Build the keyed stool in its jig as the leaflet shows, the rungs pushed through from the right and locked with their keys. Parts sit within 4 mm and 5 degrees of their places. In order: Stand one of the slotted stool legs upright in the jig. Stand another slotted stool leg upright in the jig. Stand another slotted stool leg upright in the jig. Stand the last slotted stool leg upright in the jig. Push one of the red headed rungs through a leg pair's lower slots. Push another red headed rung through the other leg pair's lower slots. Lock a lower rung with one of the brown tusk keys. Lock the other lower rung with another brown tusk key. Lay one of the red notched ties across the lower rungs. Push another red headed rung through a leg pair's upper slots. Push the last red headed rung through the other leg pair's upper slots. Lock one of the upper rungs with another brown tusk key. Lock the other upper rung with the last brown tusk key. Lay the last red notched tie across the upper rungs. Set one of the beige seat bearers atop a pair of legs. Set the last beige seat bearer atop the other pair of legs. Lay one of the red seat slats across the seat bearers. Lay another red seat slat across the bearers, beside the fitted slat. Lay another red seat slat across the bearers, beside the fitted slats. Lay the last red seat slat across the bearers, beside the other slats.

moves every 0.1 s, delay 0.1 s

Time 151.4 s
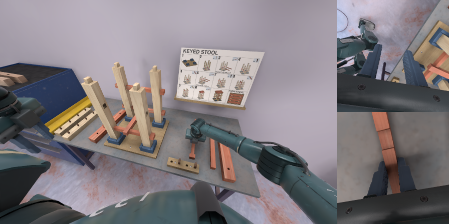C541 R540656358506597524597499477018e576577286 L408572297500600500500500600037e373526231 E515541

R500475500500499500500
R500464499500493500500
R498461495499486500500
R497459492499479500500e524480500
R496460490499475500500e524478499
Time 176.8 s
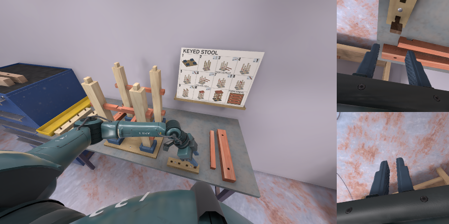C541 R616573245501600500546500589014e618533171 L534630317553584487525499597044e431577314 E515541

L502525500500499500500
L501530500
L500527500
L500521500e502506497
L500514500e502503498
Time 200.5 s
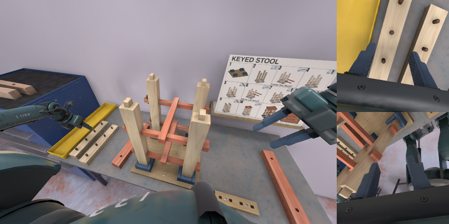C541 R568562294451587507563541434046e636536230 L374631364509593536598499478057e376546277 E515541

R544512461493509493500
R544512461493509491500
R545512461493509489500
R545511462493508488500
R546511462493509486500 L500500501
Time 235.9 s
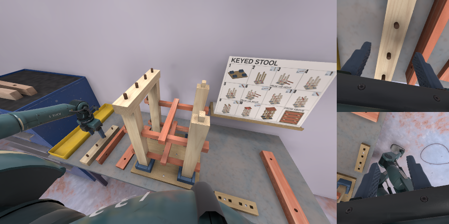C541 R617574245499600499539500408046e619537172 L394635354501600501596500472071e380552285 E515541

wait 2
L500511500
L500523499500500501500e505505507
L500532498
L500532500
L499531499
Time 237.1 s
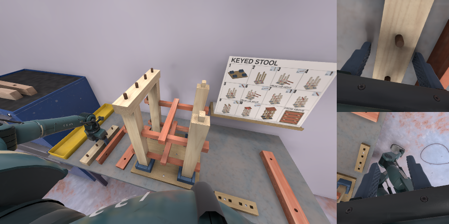C541 R617574245499600499539500408046e619537172 L394656354500600501596500472071e386561291 E515541

hold
L500500500500500500460
L500500500500500500460
L500500500500500500460
L500500500500500500460
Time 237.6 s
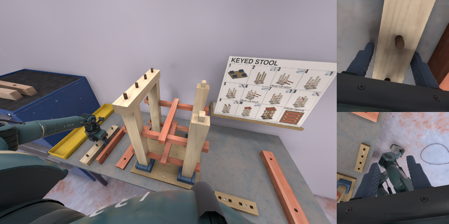C541 R617574245499600499539500408046e619537172 L394656354500600501596500472052e386561291 E515541

L500500500500500500460
L500500500500500500490
L500500500500500500490
L500500500500500500490
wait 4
L500488500
L500476500
L501463501500500499500
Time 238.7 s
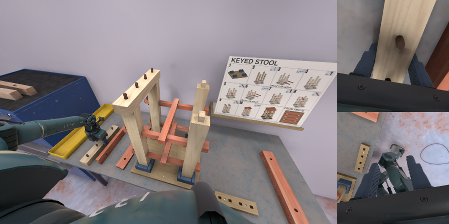C541 R617574245499600499539500408046e619537172 L394653354500600501596500472049e384558289 E515541

L503456500
L506450499500500497500
L510446499499500496500
L514444498498499494500
L518444498498499493500
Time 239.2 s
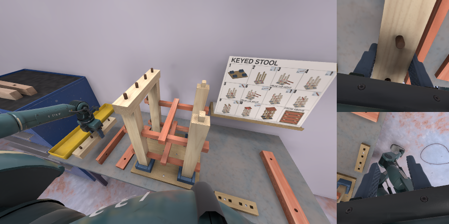C541 R617574245499600499539500408046e619537172 L397629353504600500596496472049e379549284 E515541

L520445497498499492500
L523445497497499491500
L525446497497499490500
L526447497497499489500
L527447497497499488500
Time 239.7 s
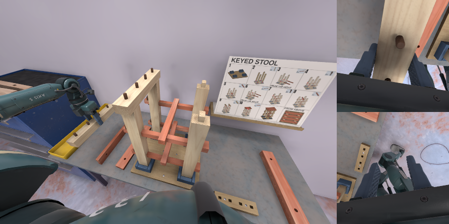C541 R617574245499600499539500408046e619537172 L408601352519598497595480474049e377544281 E515541

L528447496496499487500
L530449496496499487500
L531449496496498487500
L533448496496498486500e504493510
L533451495496498486500
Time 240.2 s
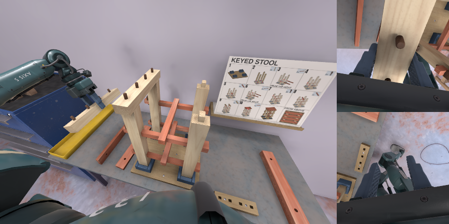C541 R617574245499600499539500408046e619537172 L423574350541591491588458478049e379542285 E515541

L534451495496498487500
L535452494496498487500
L537453494496498488500
L539455494496498489500
L540457494497499490500
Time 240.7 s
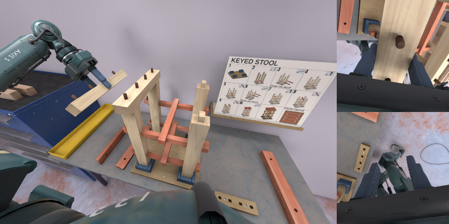C541 R617575245499600499539500408046e619537172 L442550347561578488577438485049e384540292 E515541

L542459493497499491500
L544463492498499494500
L546466491499499497500
L548472491500499500500e522486522
L550477491501500503500e526483523
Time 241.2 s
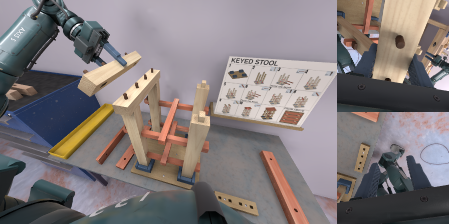C541 R617575245499600499539500408046e619537172 L465530343569571486570430489049e393535303 E515541

L550485491502501508500
L551490489503502512500
L551497489504502515500
L551502489505502517500
L549508490506502519500
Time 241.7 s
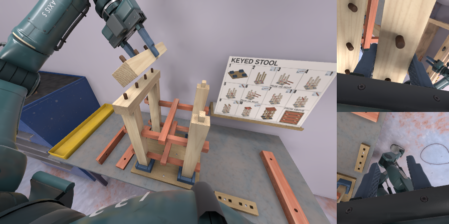C541 R617574245499600499539500408046e619537172 L491525338553584488583446484049e413524316 E515541

L548512490506502521500
L548516489506502521500e558474508
L548518489506502521500e559470501
L545522490506502520500e558474496
L541524491506502518500e555477492
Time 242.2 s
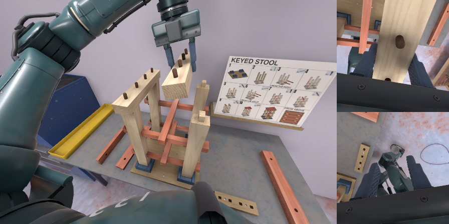C541 R616574245499600499539500408046e619537172 L516533333517598496596482478049e443510320 E515541

L533525493504502513500e543487492
L522521496503501508500
L510513498
L503505499
hold
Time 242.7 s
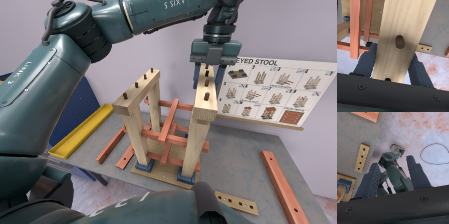C541 R616574245499600499539500408046e619537172 L529543331500600501597501476049e457507318 E515541

hold
L499502500
L499506500500501500500
L499509500
L500510499
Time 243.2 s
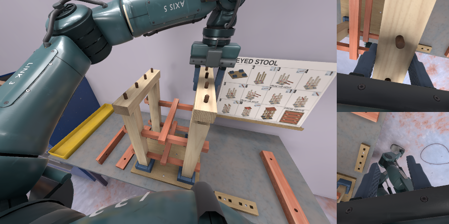C541 R617574245499600499539500408046e619537172 L529545331500600501597500475049e457508318 E515541

L500512499
L500514500
L500514500499500500500
L500511500
hold
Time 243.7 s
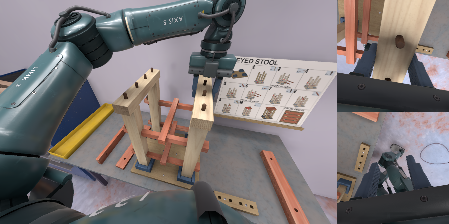C541 R617574245499600499539500408046e619537172 L529551331500600501597500475049e456511320 E515541

L500506500
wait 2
L500503500
L500502500500500500522
hold
L500501500
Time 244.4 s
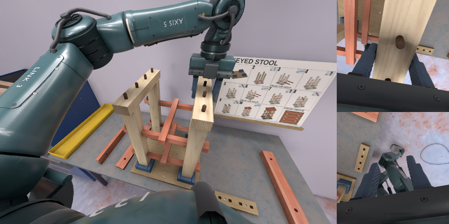C541 R617574245499600499539500408046e619537172 L529552331500600501597500475060e456511320 E515541

hold
hold
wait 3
E492500
E468500
E436500
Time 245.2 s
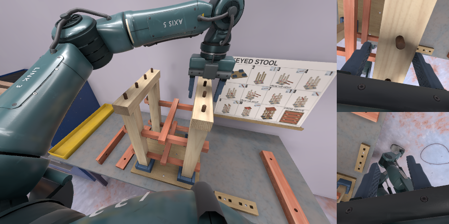C541 R616574246499600499540500408046e620537174 L527552332500600501597500477071e455511319 E514541

E408500
E398500
E410500
E441500
hold
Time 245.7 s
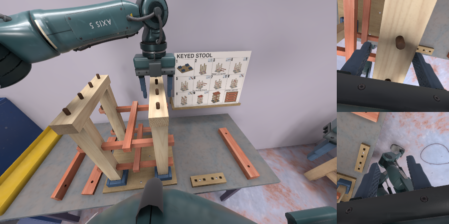C541 R598574294500600499575500434046e632537229 L481552333500600501598500520071e421511290 E489541

hold
hold
hold
hold
hold
R497509510500499499528 L500486499
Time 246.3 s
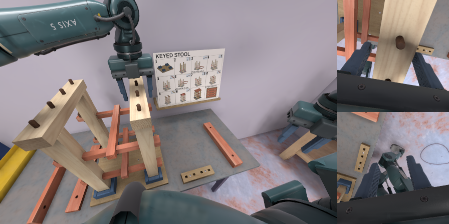C541 R593574300500600499580500439046e632537238 L474552331500600501596500527071e417511285 E485541

R495520521500498499500 L500471499
R493530531501494498500 L500458500
R492535537502489498500 L500452497500498499500e511471488
R491537539504484498500 L498451488500496496500e501469482
R491538540505481499500 L496455477501494492500
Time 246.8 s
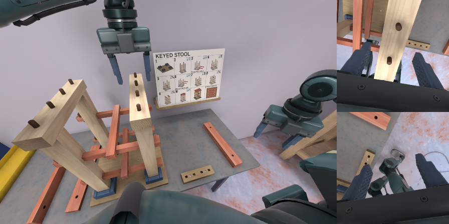C541 R589589315502600501588498452074e633536254 L474531329502600501596498529071e420500280 E485541

R491538539506478500500 L491468465502493487500
R491539539506477500500 L486483457502493484500
R492539541506476500500 L481496452501492481500
R493538541506477500500 L479503452500492481500
R494537541507478500500 L476508454499493482500
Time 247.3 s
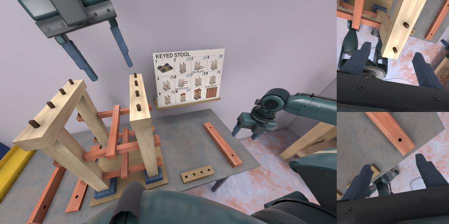C541 R585610336499599511599502490074e630540272 L467523307529595507586470541071e395502264 E485541

R495537541507479500500 L473510457499494483500
R495537542507479500500 L469512459498493484500
R495536541508480500500 L466513461497493486500
R497531533507482500500 L463514464496493489500
R499524523506486499500 L460515466495493492500
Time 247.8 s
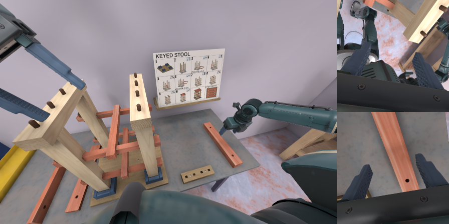C541 R582629356493598521597501526074e624546286 L451529286552585510570451551071e373519238 E485541

R500513512504492499500 L458516470495492495500
R500505504 L455517472494492497500
R500500501 L452519475493492501500
L451520478493491504500
L450523482493490508500
